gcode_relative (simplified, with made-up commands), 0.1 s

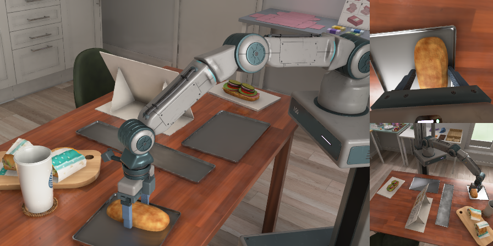R 717 203 17, 0 1 -100, -55 -83 0, 83. Base. Camera 800 1058 717, -20 -87 -45, -98 20 5

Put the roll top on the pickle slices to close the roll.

G91 G1 X0.0 Y0.0 Z0.0 A-0.1 B0.1 C0.0 S63.0
